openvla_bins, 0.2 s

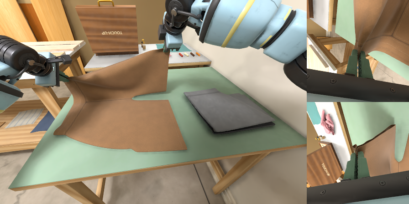R 52 -224 494, -10 12 99, 11 99 -11, 3. L -382 -102 512, -12 10 99, 11 99 -9, 5. Base. Head -9 39. Camera 385, 0 -78 -63

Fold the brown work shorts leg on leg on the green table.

130 139 121 128 128 128 0 129 133 123 128 128 128 4 128 128 128 128 128
